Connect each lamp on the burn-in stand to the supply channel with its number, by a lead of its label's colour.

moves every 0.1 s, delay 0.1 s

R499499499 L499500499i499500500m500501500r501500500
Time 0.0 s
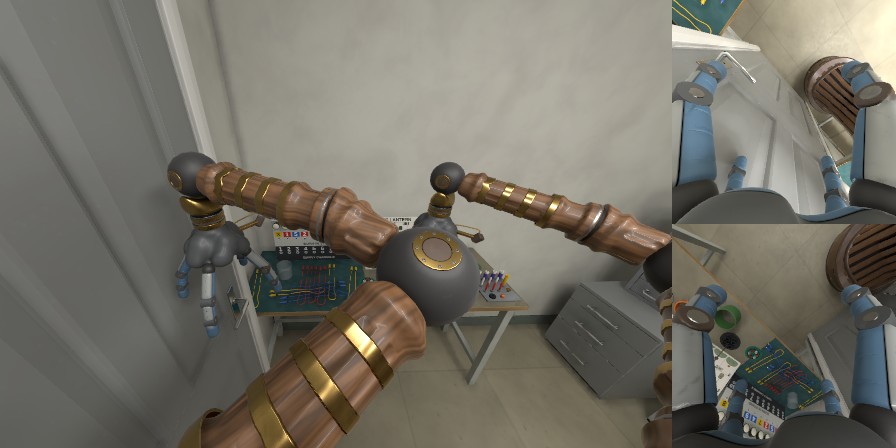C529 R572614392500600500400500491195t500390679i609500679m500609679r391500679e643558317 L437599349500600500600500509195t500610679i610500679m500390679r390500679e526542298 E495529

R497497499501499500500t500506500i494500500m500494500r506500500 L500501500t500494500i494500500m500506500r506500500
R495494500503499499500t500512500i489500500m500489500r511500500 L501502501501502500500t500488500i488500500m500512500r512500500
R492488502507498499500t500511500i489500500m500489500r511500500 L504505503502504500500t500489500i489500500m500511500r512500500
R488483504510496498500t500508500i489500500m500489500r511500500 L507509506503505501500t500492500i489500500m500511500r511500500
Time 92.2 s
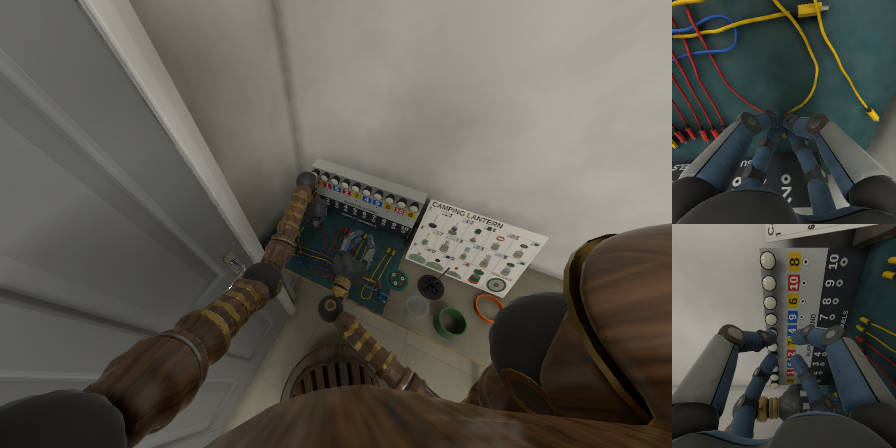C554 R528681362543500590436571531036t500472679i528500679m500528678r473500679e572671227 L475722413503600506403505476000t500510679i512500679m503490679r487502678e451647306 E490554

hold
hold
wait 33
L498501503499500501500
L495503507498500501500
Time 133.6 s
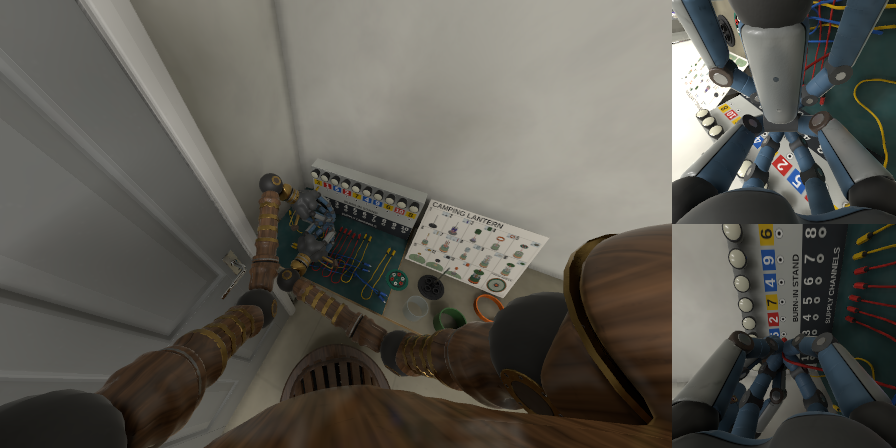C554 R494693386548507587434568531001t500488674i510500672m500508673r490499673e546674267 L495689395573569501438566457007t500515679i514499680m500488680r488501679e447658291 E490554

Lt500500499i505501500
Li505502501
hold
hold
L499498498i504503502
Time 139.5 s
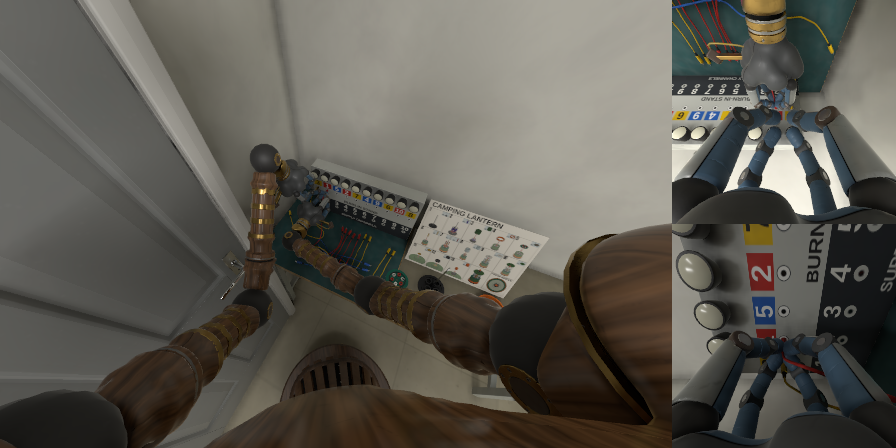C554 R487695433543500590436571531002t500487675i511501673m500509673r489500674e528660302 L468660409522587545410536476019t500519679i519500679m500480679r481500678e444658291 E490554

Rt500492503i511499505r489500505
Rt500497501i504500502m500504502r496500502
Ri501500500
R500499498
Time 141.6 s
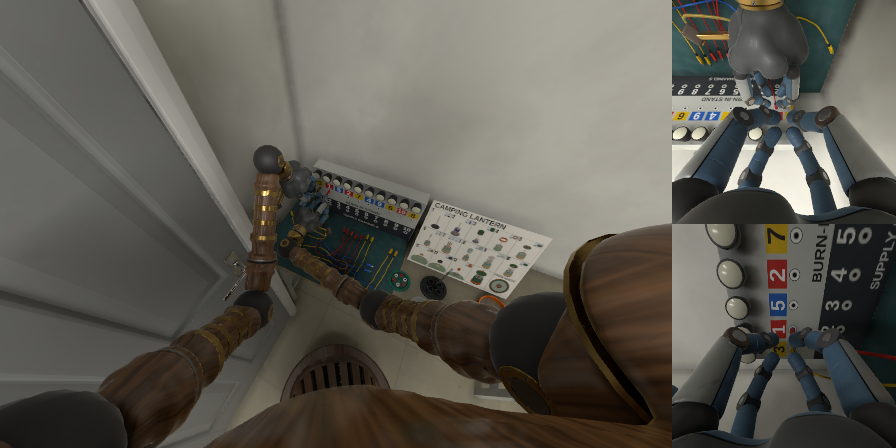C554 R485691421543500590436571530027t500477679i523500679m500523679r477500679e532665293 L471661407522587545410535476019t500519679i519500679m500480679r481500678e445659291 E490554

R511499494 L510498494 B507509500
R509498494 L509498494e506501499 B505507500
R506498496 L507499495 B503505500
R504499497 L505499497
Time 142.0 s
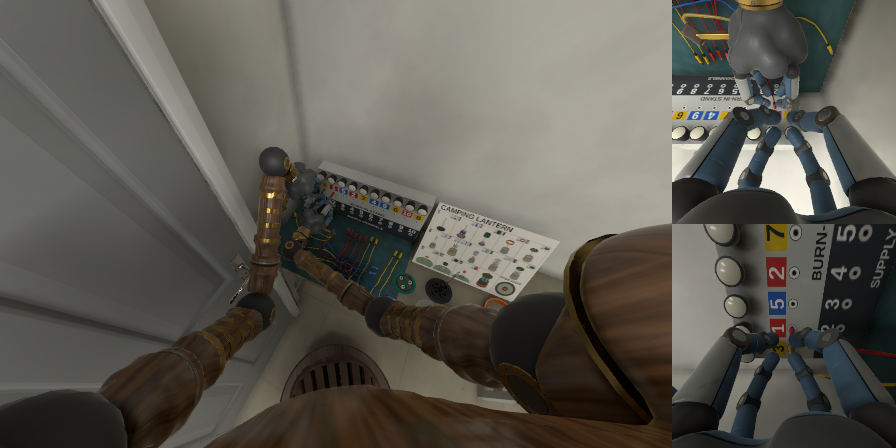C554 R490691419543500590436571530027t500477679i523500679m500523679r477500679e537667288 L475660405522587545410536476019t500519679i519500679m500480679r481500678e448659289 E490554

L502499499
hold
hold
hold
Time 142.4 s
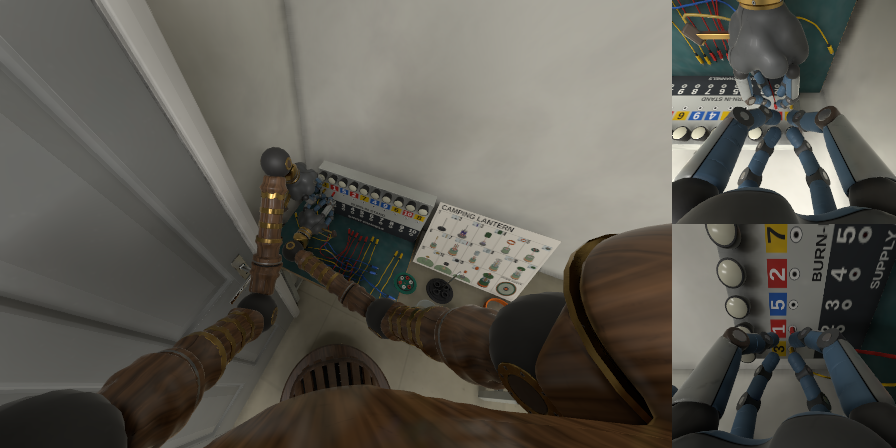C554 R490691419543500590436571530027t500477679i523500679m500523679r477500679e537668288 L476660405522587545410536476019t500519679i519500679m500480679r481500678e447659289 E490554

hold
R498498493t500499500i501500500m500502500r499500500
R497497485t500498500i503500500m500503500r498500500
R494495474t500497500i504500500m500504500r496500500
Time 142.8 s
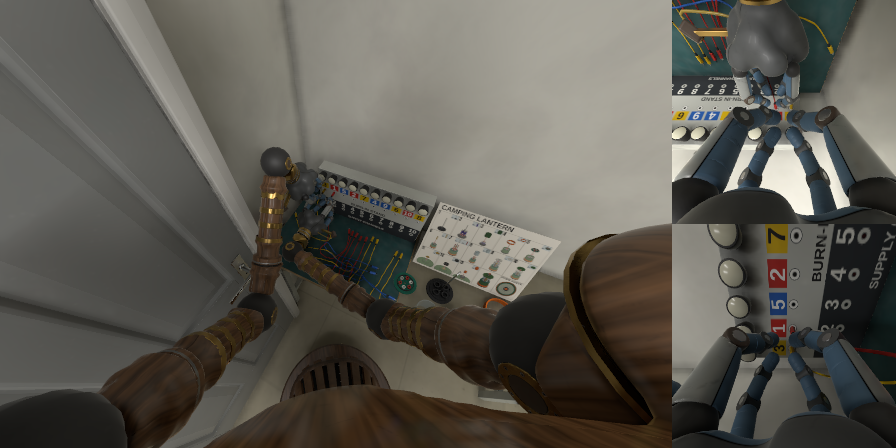C554 R490690417543500590436571530028t500476679i523500679m500524679r477500679e537668287 L476660405522587545410536476019t500519679i519500679m500480679r481500678e448659289 E490554

R492493465i502500500m500502500r498500500
R492493457t500498500i502500500m500502500r497500500
R494492453 L501500499
R503492455t500499500 L506502499500499500500
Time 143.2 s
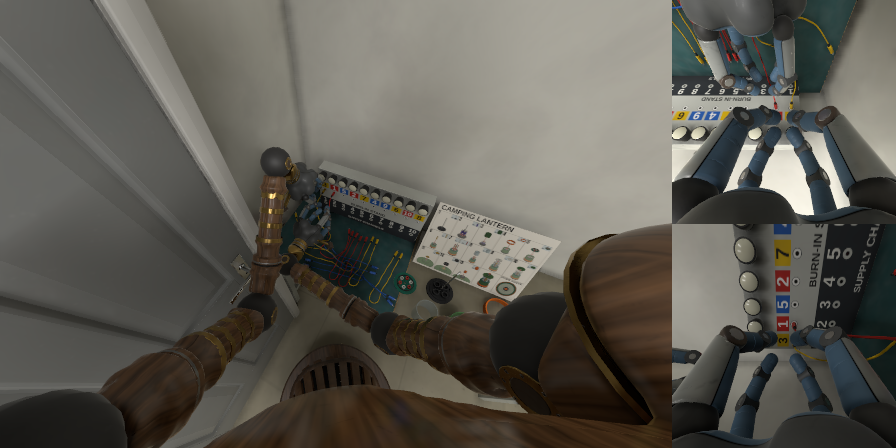C554 R486688401543501590436571530034t500473679i527500679m500527679r473500679e540671279 L476660405522587545410536476019t500519679i519500679m500480679r481500678e448659289 E490554

R514493460501501500500i501500500 L513506498499497500500
R528495464 L523512498498495501500
R538495468 L531517498497494501500
R545495470 L539521498497492501500
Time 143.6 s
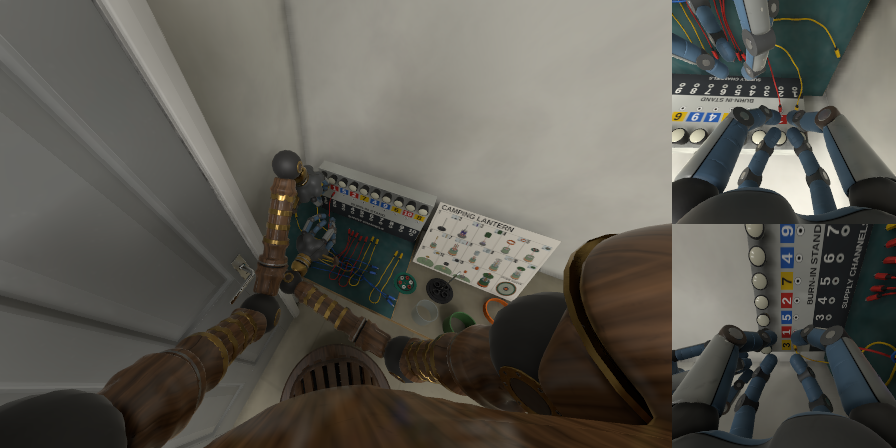C554 R495685384543501590436571530035t500473679i527500679m500527679r472500679e549674264 L483665405519588544411535470019t500519679i519500679m500480679r481500678e450660289 E490554

R547496471 L544525498497490502500
R546496471 L546526498496490502500
R547496472 L545526498497490501500
R546496472 L539529498497491501500
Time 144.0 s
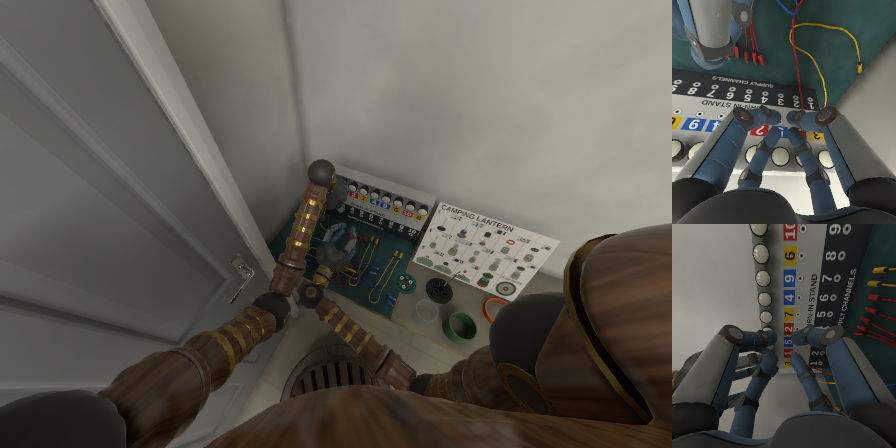C554 R514683372543501590436571530035t500473679i528500679m500527679r472500679e561675242 L502676405511591541416530455019t500519679i519500679m500480679r481500678e457658289 E490554

R544496472 L532533498497493501500
R539496474 L523536498498495500500
R533496478 L514540498499496500500
R523497484 L505544498500497500500
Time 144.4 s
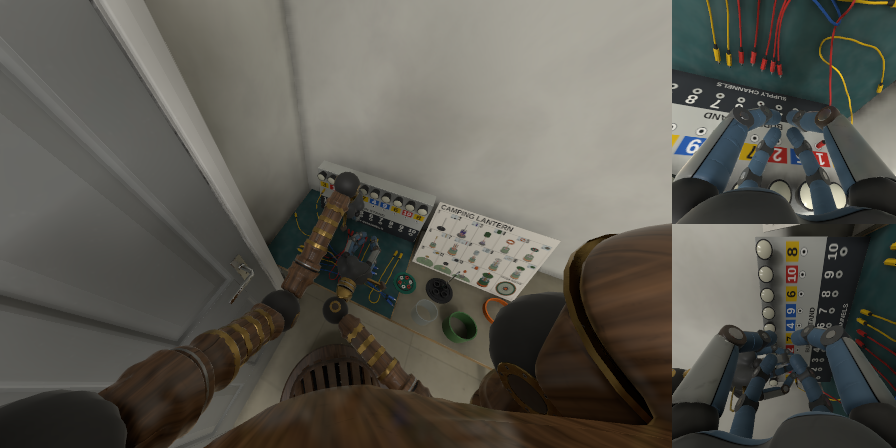C554 R533682361543501590436571530035t500473679i528500679m500527679r472500679e571670222 L514692404505593538420527446019t500519679i519500679m500480679r481500678e463656290 E490554

R514499490 L500545499
R507499495 L498541499500499499500
L498535499
L498525498
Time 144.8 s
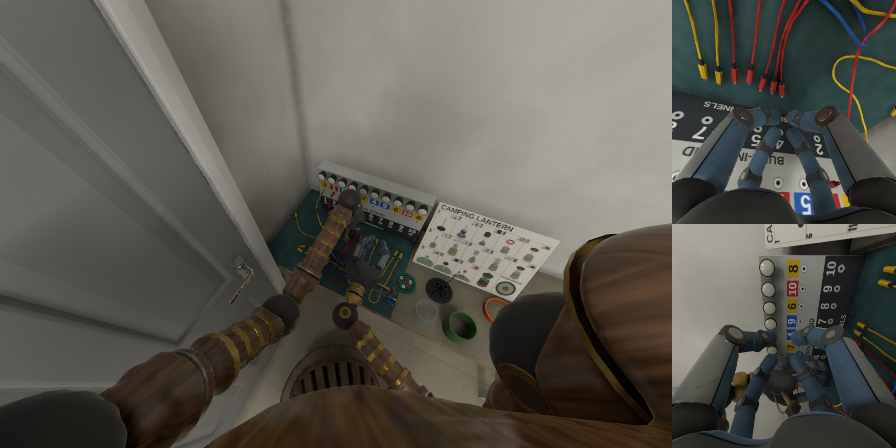C554 R539681357543500590436571530035t500473679i528500679m500527679r472500679e576667215 L516711404504593537422526443019t500519679i519500679m500480679r481500678e463658288 E490554

L498515498500500500500
L499507499
hold
hold
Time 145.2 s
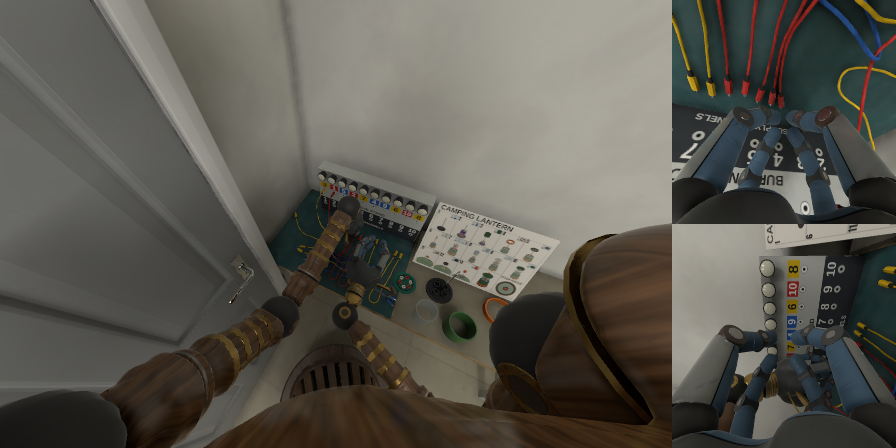C554 R539681357544500590436571531035t500473679i528500679m500527679r472500679e576667215 L515717404504593537422526443019t500519679i519500679m500480679r481500678e463659287 E490554

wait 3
L499498499
R498499498 L498498499
hold
hold
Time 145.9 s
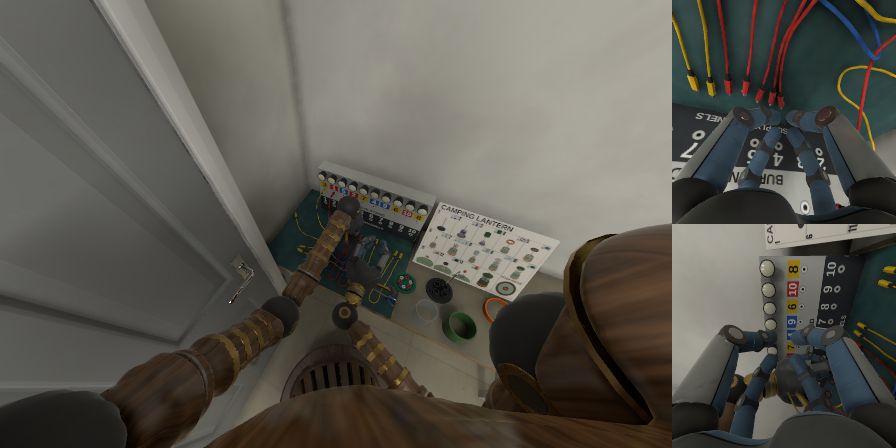C554 R539681357544500590436571531035t500473679i528500679m500527679r472500679e576667216 L515717404504593537422526443019t500519679i519500679m500480679r481500678e463659287 E490554

hold
L500505500500499500500
L500512502500497500500
L501516506501497500500
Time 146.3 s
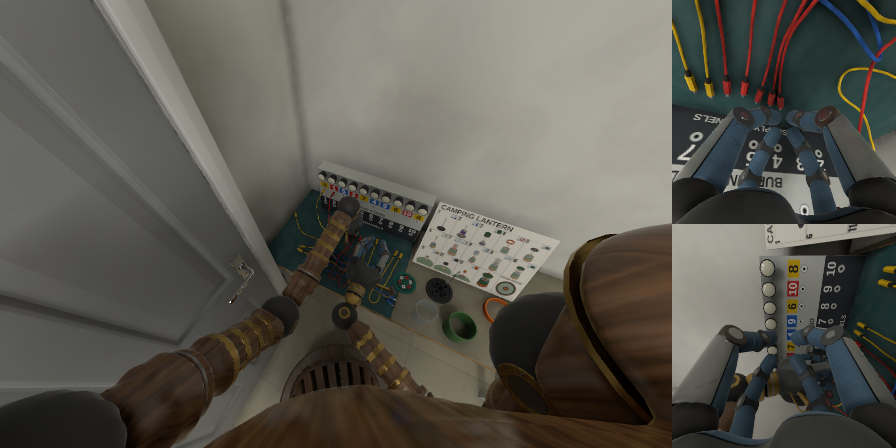C554 R539681357544500590436571531035t500473679i528500679m500527679r472500679e576667216 L515719405504593537423526442019t500519679i519500679m500480679r481500678e463659287 E490554

L502518509501497500500
L502515509
L502510509
L502507505
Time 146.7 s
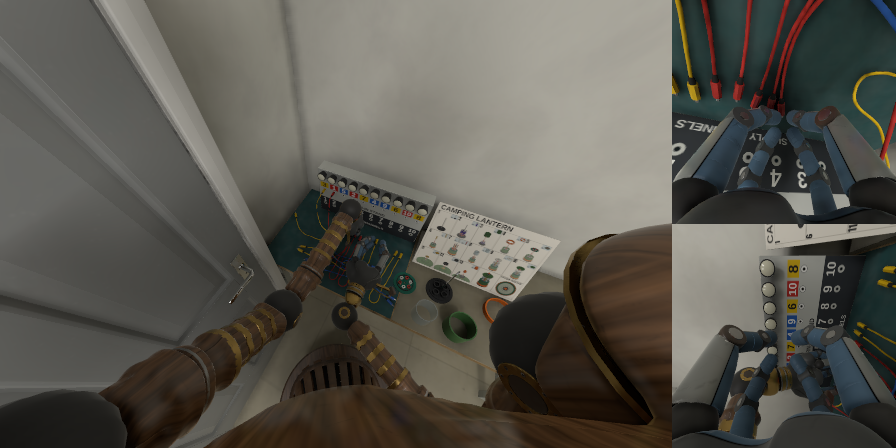C554 R539681357544500590436571531035t500473679i528500679m500527679r472500679e576667215 L516726409502593537425526439019t500519679i519500679m500480679r481500678e465656290 E490554

L502505500
L501502499
L500502499i502500501
L499501499
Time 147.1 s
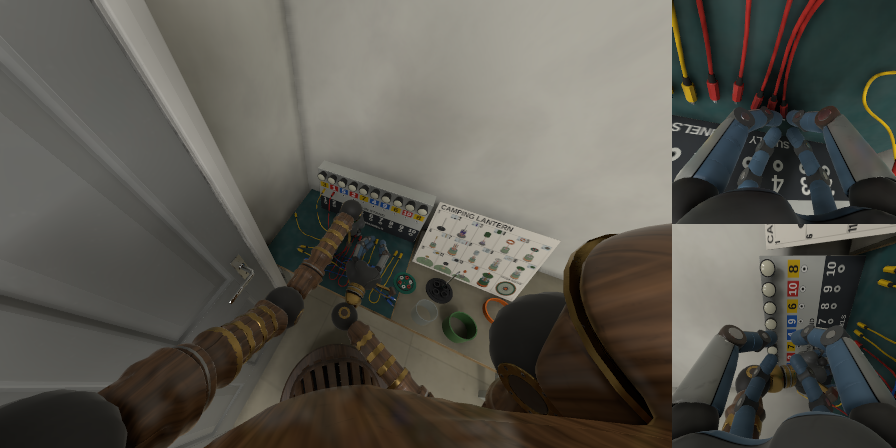C554 R539681357544500590436571531035t500473679i528500679m500527679r472500679e576667216 L517728410502593538425526439019t500519679i517500678m500480679r481500678e466655292 E490554

Li504500502
Lt500497500i501500502m500503500r502500500
Lt500495500i498500502m500505500r504500501
Lt500495500i498500501m500505500r504500500
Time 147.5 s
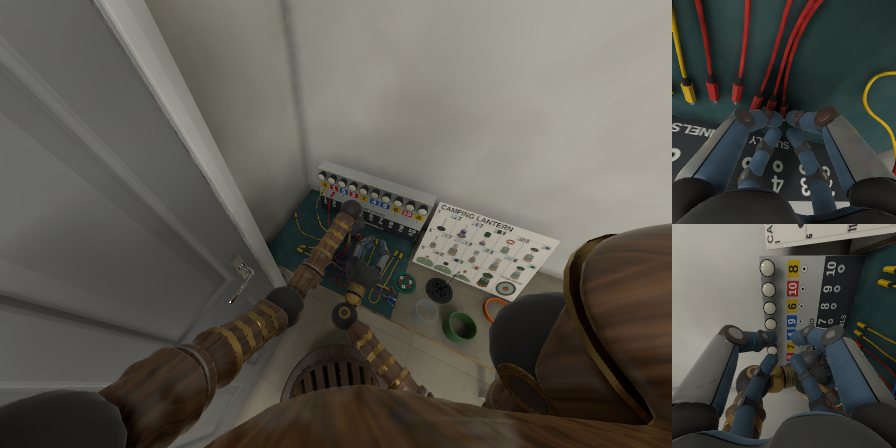C554 R539681357544500590436571531035t500473679i528500679m500527679r472500679e576667216 L517729410502593538425526439016t500517679i516500678m500482679r481500679e466655292 E490554

Lt500494500i501500501m500505500r505500500
Lt500494500i502501500m500505500r506500500
Lt500494500m500506500r505500500
Lt500494499m500506499r506500499
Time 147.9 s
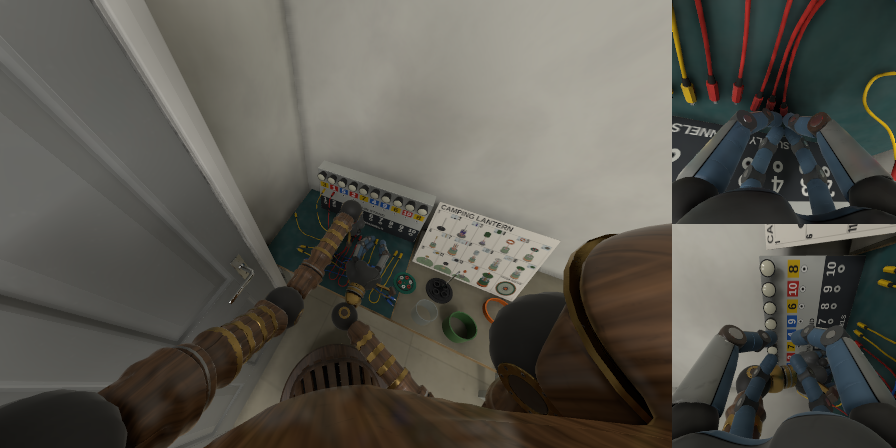C554 R539681357544500590436571531035t500473679i528500679m500527679r472500679e576667216 L517729410502593538425526439004t500511680i516499679m500487679r487500680e466655292 E490554

Lm500507499r507500499
Lt500487491i483501490m500518488r519500488
Lt500475482i467501477m499533474r535501473
Lt500467474i456502464m499542460r545501459
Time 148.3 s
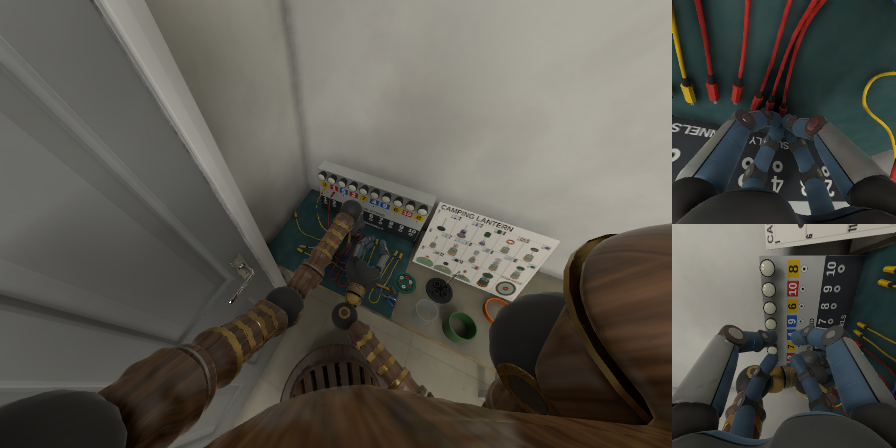C554 R539681357544500590436571531035t500473679i528500679m500527679r472500679e576667216 L517729410502593538425526439000t500509679i516497679m502492679r489499680e466655292 E490554

Lt500473480i462504472m498535471r538501469
Lt500478485i470505479m498527479r531500477
Lt500484490i478505487m499519487r523500485
Lt500485490i479505487m499518487r522500485
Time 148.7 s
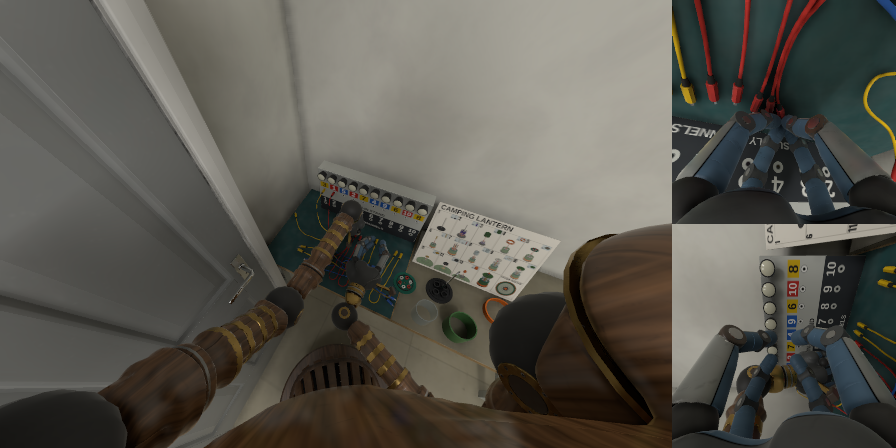C554 R539681357544500590436571531035t500473679i528500679m500527679r472500679e576667215 L517729410502593538425526439000t500508679i515495678m501493677r489500679e466655292 E490554

hold
hold
hold
hold
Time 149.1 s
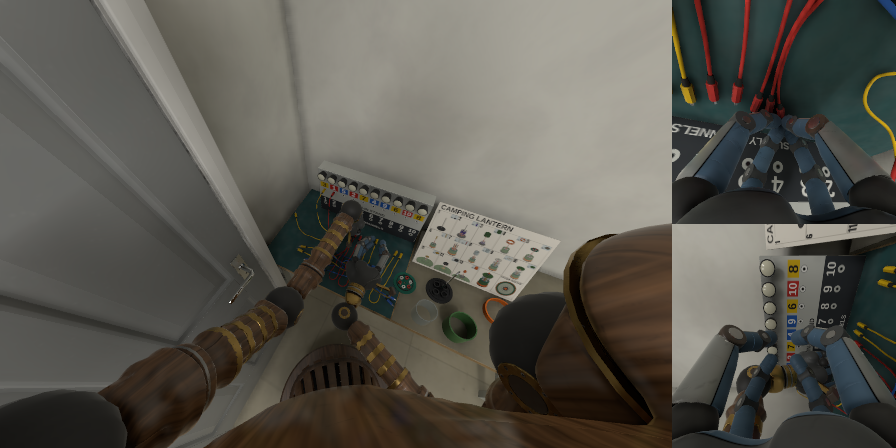C554 R539681357544500590436571531035t500473679i528500679m500527679r472500679e576667215 L517729410502593538425526439000t500508679i515496678m501493677r489499679e466655292 E490554

hold
hold
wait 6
L499495499
L499490499
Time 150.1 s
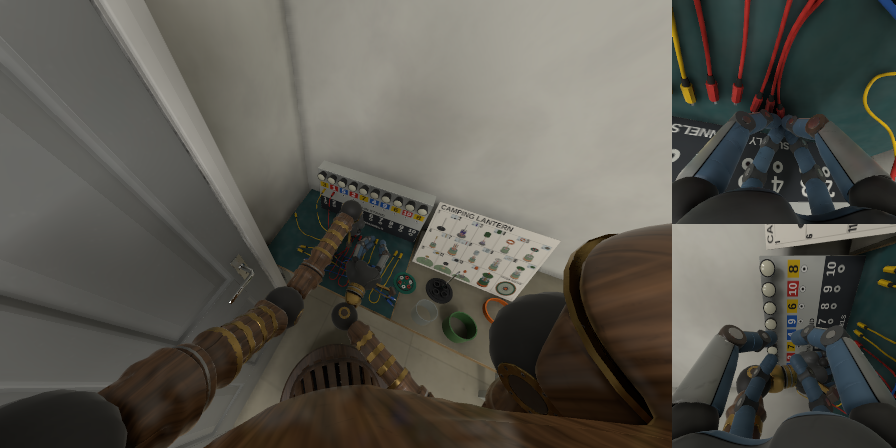C554 R539681357544500590436571531035t500473679i528500679m500527679r472500679e576667215 L517729410502593538425526439000t500508679i515496678m501493677r489499679e466655292 E490554

L499488499
L500490499
L500494499
L499497499
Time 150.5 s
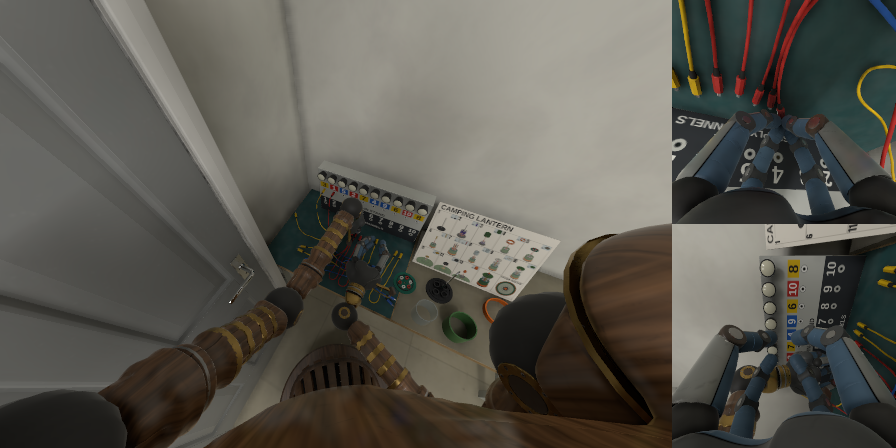C554 R539681357544500590436571531035t500473679i528500679m500527679r472500679e576667216 L517725410502593538425526439000t500508679i515496678m501493677r489499679e466655292 E490554

hold
hold
L499496497
L498492495
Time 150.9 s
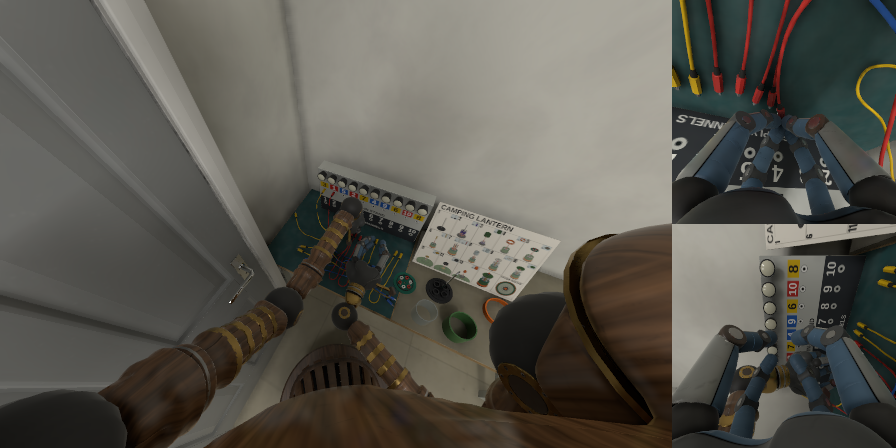C554 R539681357544500590436571531035t500473679i528500679m500527679r472500679e576667215 L517724410502593538425526439000t500508679i515496678m501493677r489499679e466655292 E490554

L496488492500500499500
L494484489499501498500
L491481486498502496500t500483489i477504485m499521485r525501483
L488479485498504493500t500480487i472504481m499525481r529501479
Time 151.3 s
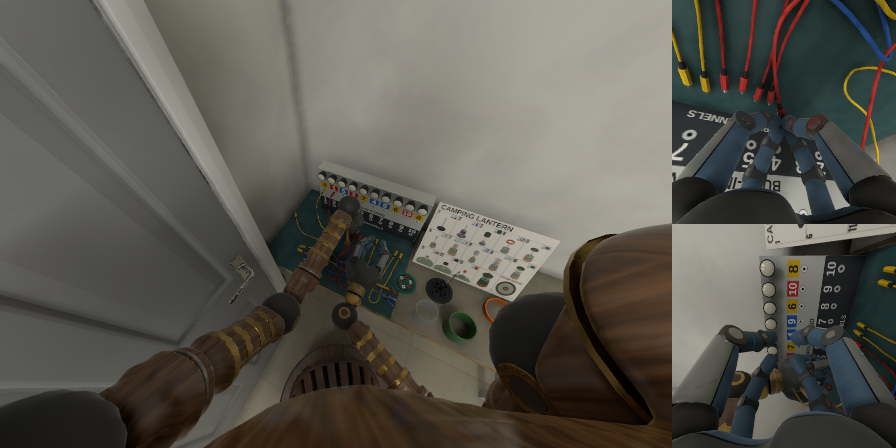C554 R539681357544500590436571531035t500473679i528500679m500527679r472500679e576667215 L515718406505593537425528440000t500508679i515496678m501493677r489499679e463657289 E490554

R499499499 L485479484497506490500t500477484i468504477m499529477r533501475
R498499499 L482479485495508487500t500474482i465505474m499533474r537500471
R493500501 L483480487494509486500t500471478i461505469m499536469r540500466
R486501503500501500500 L485481488494509485500t500469476i458505465m499539465r543500462
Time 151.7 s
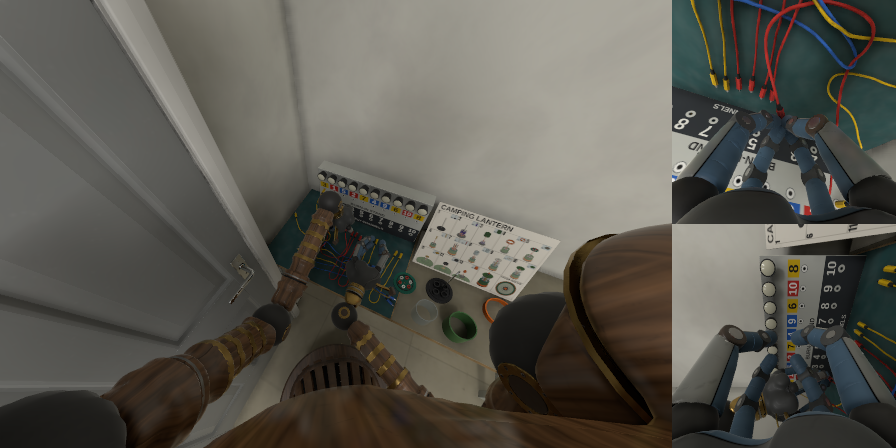C554 R538681357544500590436571531035t500473679i528500679m500527679r472500679e576667216 L509709400523592531425537446000t500508678i514495678m501493677r489500679e457662283 E490554

R477502506 L488481491494509485500
R468503509500502500500 L491482493494509485500
R458504512500502500500 L494482494494510484500
R452504514500502500500 L495482495494510484500
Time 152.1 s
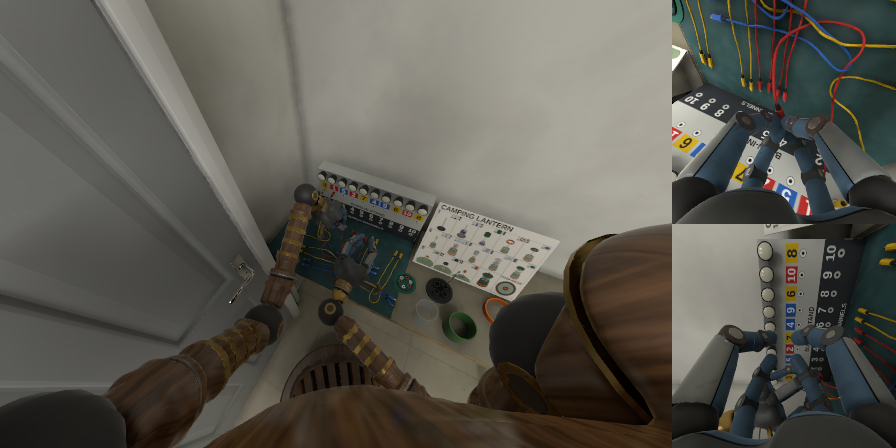C554 R527683361546500589437571533035t500473679i528500679m500527679r472500679e570670224 L506701395546587519427549452000t500508678i514494678m501493677r490500679e452663283 E490554

R450505514500502500500 L496482495494509484500
R451505514499502500500 L496481496495509485500
R457504513499502500500 L496483496495508487500e499492514
R464503510 L497486496496507489500
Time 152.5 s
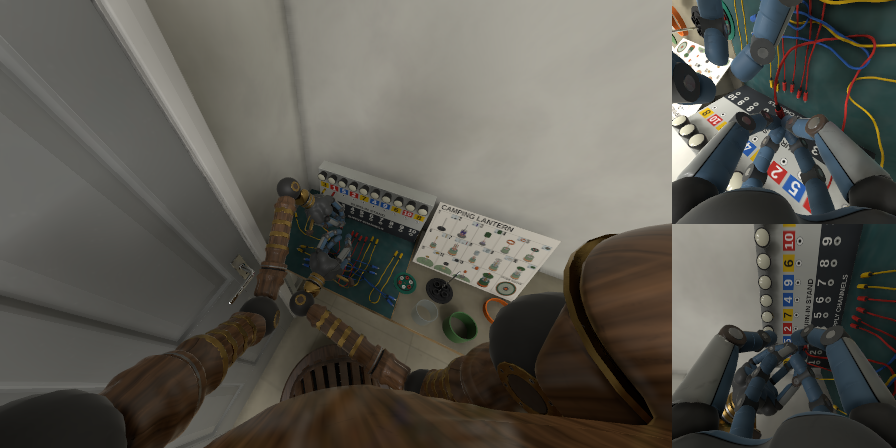C554 R505685367549499587439571535035t500473679i528500679m500527679r472500679e559675244 L505693393567575505434562457000t500508678i514494678m501493677r490500679e449661287 E490554

R475502506 L499490497497505491500t500471478i461506468m499537468r541500465
R484501504500501500500 L499493498498503494500t500476483i468506476m499530476r534500474
R493500502 L500496498t500482488i475505483m499523484r527500481
R498500500 Lt500485491i480505488m499518488r522500486
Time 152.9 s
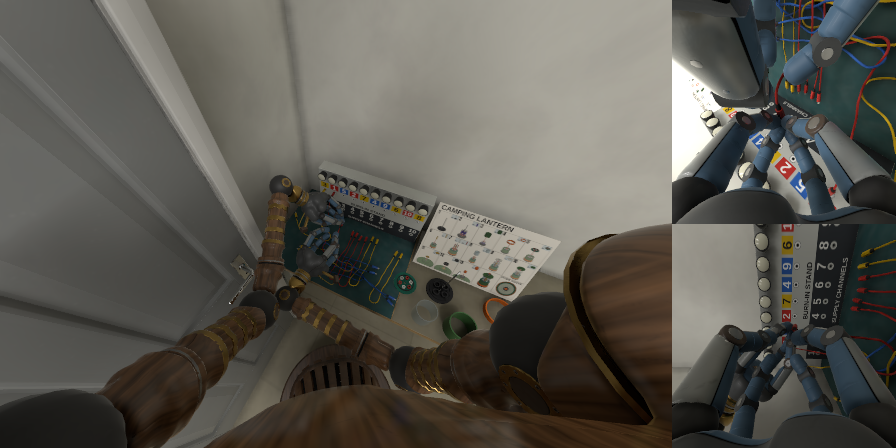C554 R495686370550499586440571536035t500473679i528500679m500527679r472500679e551675258 L505689392575566497439567459000t500508678i514495678m501493677r489500679e449659290 E490554

R500499499499499501500
Li479505487
hold
hold
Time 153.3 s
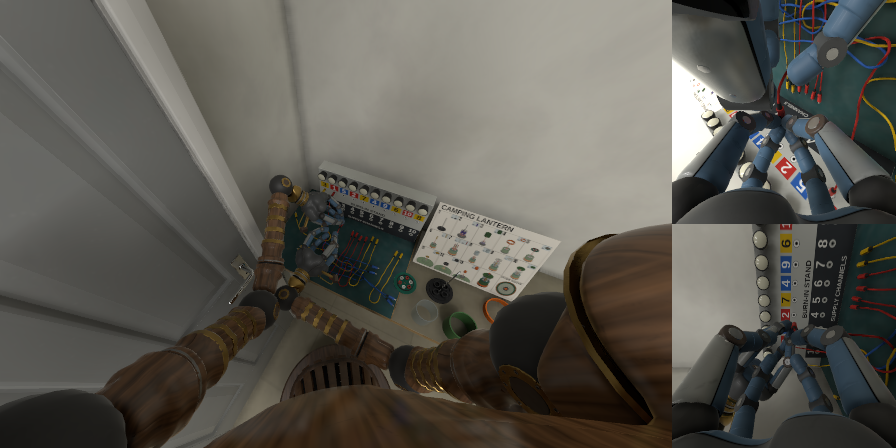C554 R495686370550500587439571535035t500473679i528500679m500527679r472500679e551675258 L505689392575566497439567459000t500508679i515496678m501493677r489500679e449659291 E490554

hold
R501500499
L501500499
R501499499
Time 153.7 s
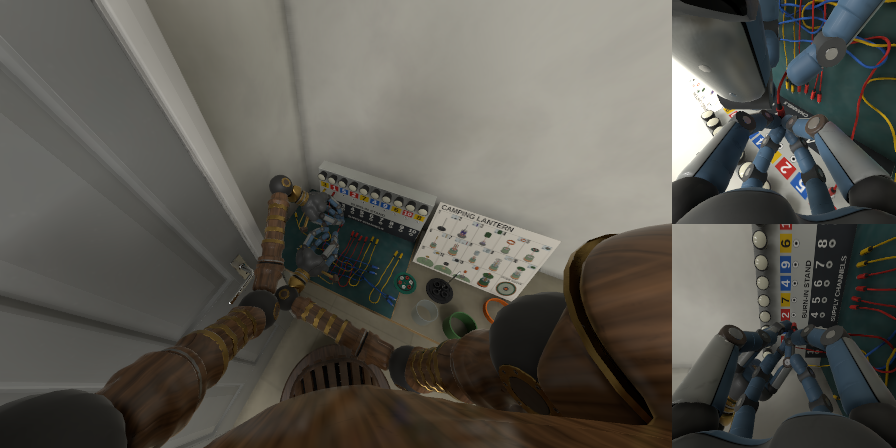C554 R495687370550500587439571535035t500473679i528500679m500527679r472500679e551675258 L505689392575566497439567459000t500508679i515496678m501493677r489500679e449659291 E490554

hold
hold
hold
R504501502498498501500
R509502507496496502500
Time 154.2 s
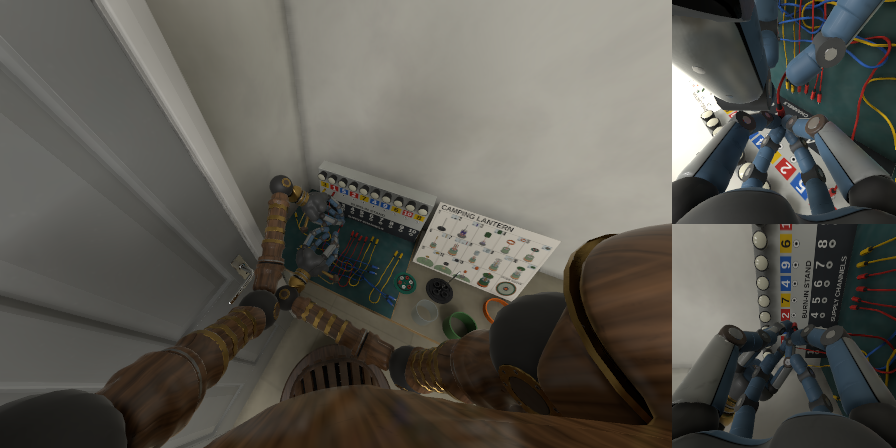C554 R496687370549501587438571535035t500473679i528500679m500527679r472500679e551675258 L505689392575566497439567459000t500508679i515496678m501493677r489500679e449659291 E490554

R514503511495493503500
R517504514494492504500t500501500i499500500m500499500r502500500
R515505515495494503500t500504498i496500498m500494497r506500497
R511506515498496502500t500503500i498500500m500497500r503500500
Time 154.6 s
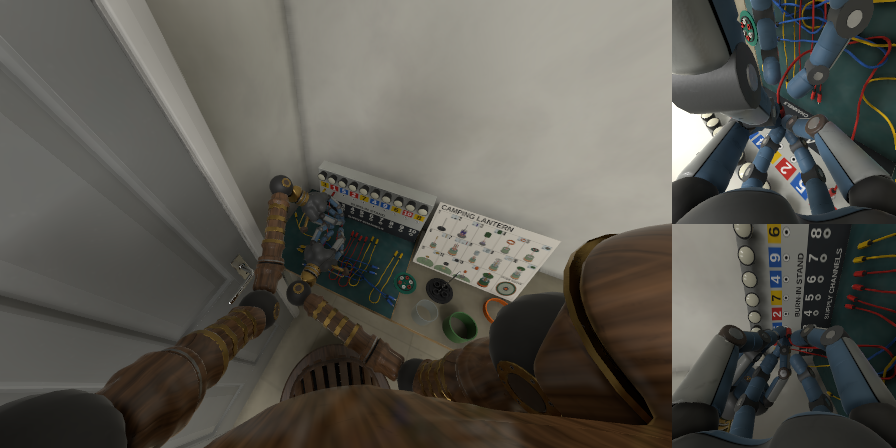C554 R501689376541510591432570523034t500473679i527500679m500527679r473500679e555675250 L505689392575566497439567459000t500508679i515496678m501493677r489500679e449659291 E490554

R508506515t500502499i497500499m500497499r503500499
R506505512t500508496i488500494m500488494r513500494
R504503508t500501501i498500501m500500501r501500501
R502501505t500505498i493500497m500493497r507500497
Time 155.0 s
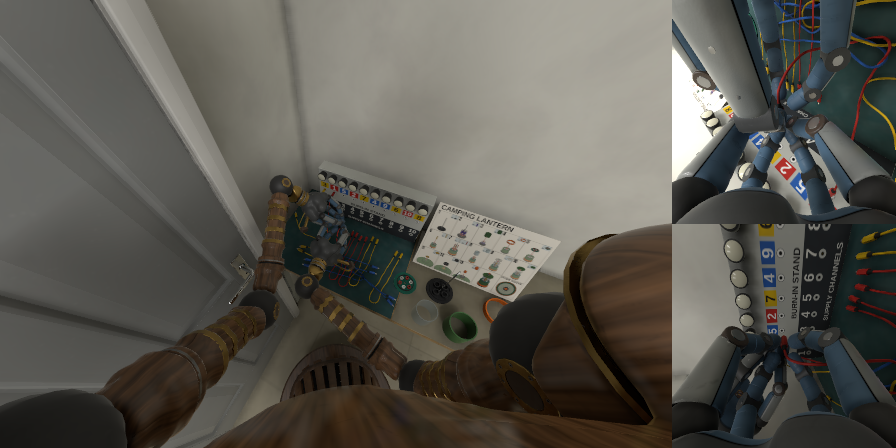C554 R505692382539512591431570520018t500480676i519500675m500518675r482500675e556675250 L505689392575566497439567459000t500508679i515496678m501493677r489500679e449658291 E490554

R501499502t500497502i505500503m500506503r494500503
hold
Rt500496503i505500503
Rt500500501i500500501m500500501r499501502
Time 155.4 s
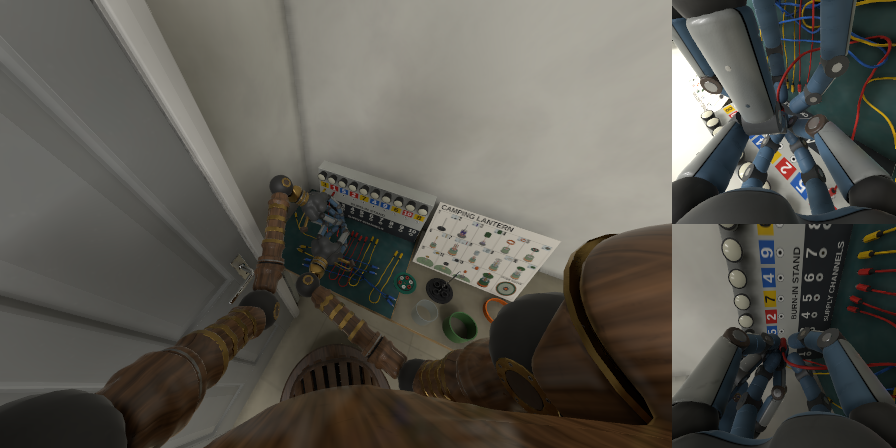C554 R505692383539512592431569520024t500478678i522500678m500522678r480499677e556675250 L505689392575566497439567459000t500508679i515495678m501493677r489500679e449658291 E490554

Rt500504501i497500501m500497501r502501502
Rt500505500i496500500m500496500 Lt500483489i477505485m499521486r525500483
Rt500506500i495500500m500495500r504500501 Lt500480487i473505481m499525482r530500479
Rt500507499i495500500m500495500r505500500 L501499498500501500500t500477484i469505478m499529478r534500475
Rt500507499i495500500m500495500r506500500 Lt500474481i465505473m499532473r537500470
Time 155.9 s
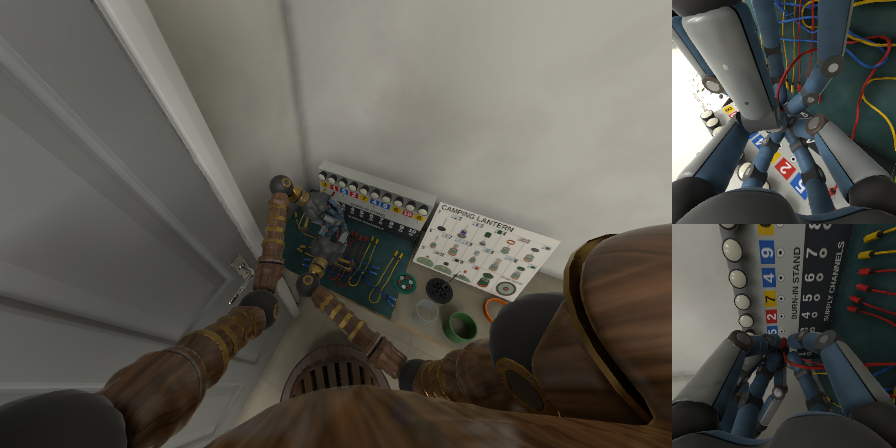C554 R505692383539512592431569520019t500480680i519500679m500519679r482500679e556675250 L505689392575566497439567459000t500508679i514495678m501493677r489500679e449658291 E490554

Rt500508498i495500500m500495500r507500499 Lt500471478i462505469m499536469r541500466
Rt500509498i494500500m500494500r508500499 Lt500468476i459505465m499539465r544500462
Rt500509498i494500500m500494500r509499498
Rt500506498i499500500m500494500r510499498 Lt500469476
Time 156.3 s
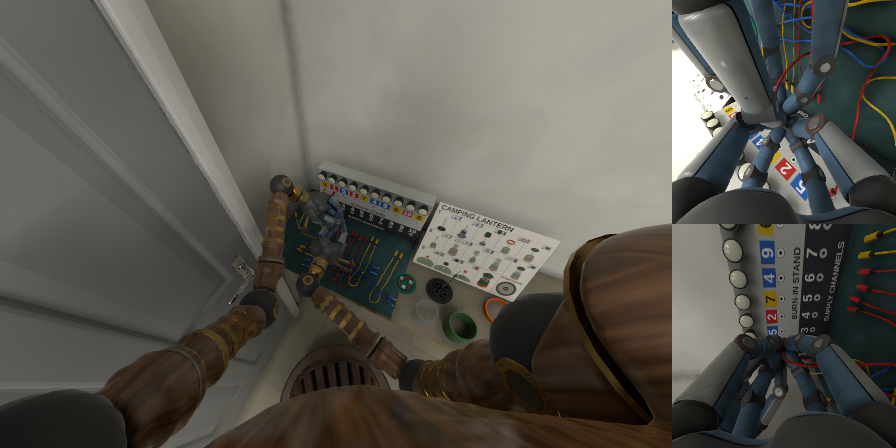C554 R505691383539511592431569521010t500484681i514500680m500513679r484501681e556675250 L505690392575566497438567459000t500508679i514495678m501494676r489500679e449658291 E490554

Rt500510494i492500495m500492495r512499493
Rt500518489i480500487m500481487r523499485
Rt500526483i470501478m500471478r533500476
Rt500526483i468500477m500469477r534499475
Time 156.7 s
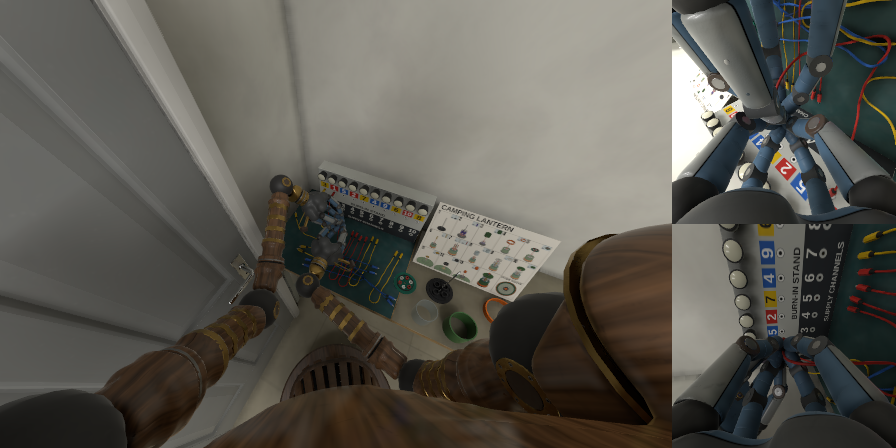C554 R505692383539511592431569520005t500486681i512500679m500511679r488501681e556675250 L505689392575566497438567459000t500508679i513494677m500494676r489500679e449658291 E490554

Ri471499479m500473479r531498477
Ri471499479m500472479r531498477
hold
hold
hold
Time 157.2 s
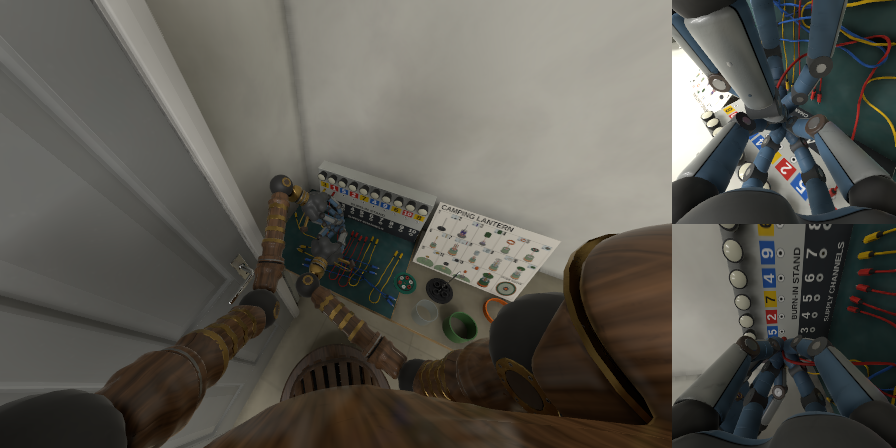C554 R505692383539511591431569521000t500488680i510501678m500508677r491502679e556675250 L505689392575566497438567459000t500508679i513494677m500494676r489500679e449658291 E490554

hold
Lt500472479i463504471m500534470r540500467
Lt500487489i479504485m500517486r522500483
Lt500506498i500504498m500494499r499500496
Lt500512501i508504502m500485503r491500500
Lt500511502i507504502
R500499500 Li507504503
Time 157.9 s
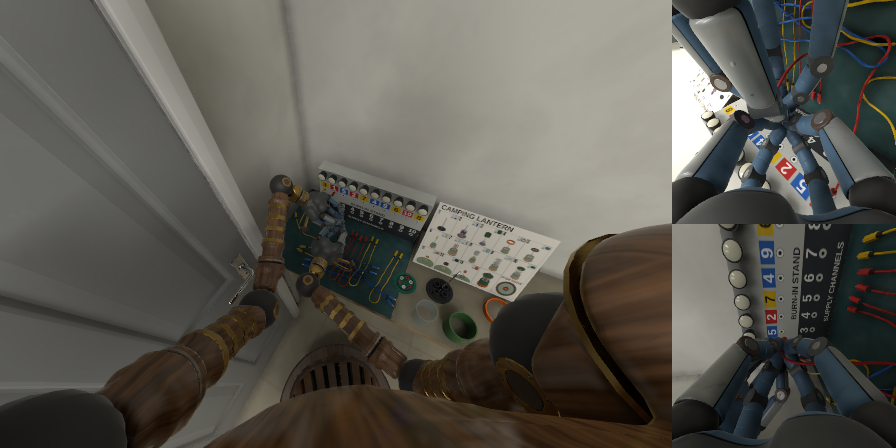C554 R505692383539512591431569520000t500488679i510501678m500508677r491502678e556675250 L505689392575566497438567459005t500514677i514496676m499489676r485501677e449658291 E490554

Lt500503501i508504504
Lt500501500i509505504
Li510505504
Li511505505
L500498498i512505505
L499495498i513505505
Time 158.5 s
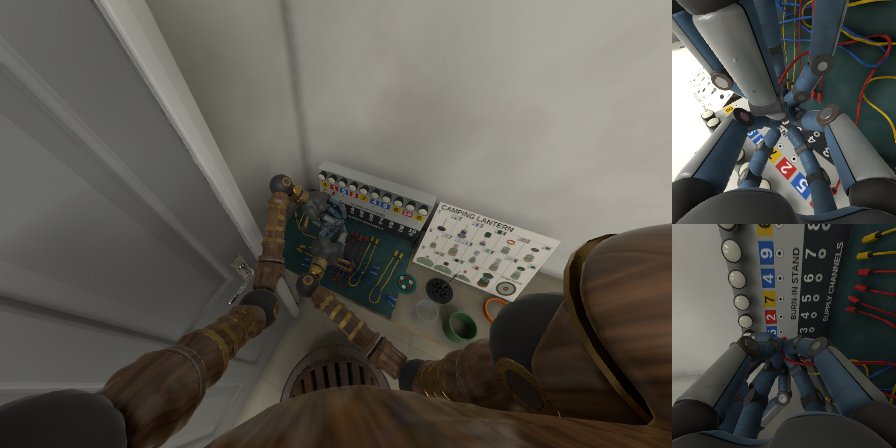C554 R505692383539512591431569520000t500488679i510501678m500508677r491502678e556675250 L505689392575566497438567459022t500521679i516499676m500479679r480500679e449658291 E490554

L498489499i513504506
L496484501501500502500i512503505
L491482504503499504500i509502503
Rt500519488i478499485m500479485r523497484 L486483507505499507500i500499500
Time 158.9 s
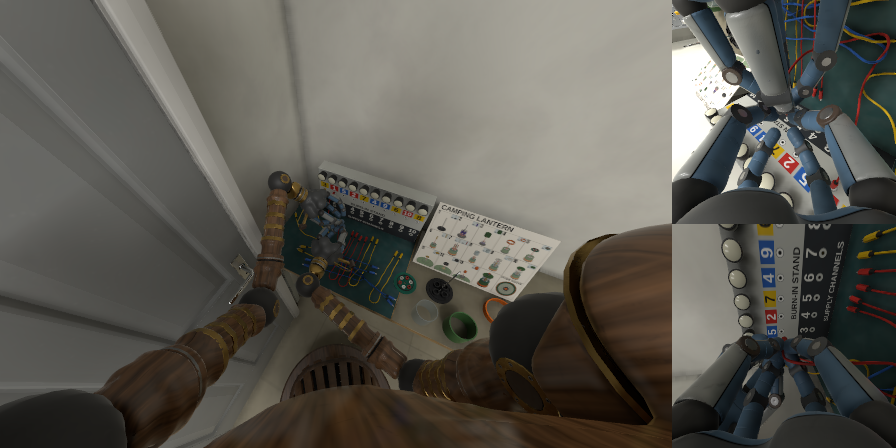C554 R505692383539512592431569520000t500488679i510501678m500508677r491503678e556675250 L504685393574567497438567459022t500521679i527503681m500479679r480500679e449658292 E490554

Rt500518489i479499486m500481487r522497485 L482486508507499510500t500499500i493497498m500501500
L478488509509498512500i491497497
L476490509510498513500
L476491509510498514500
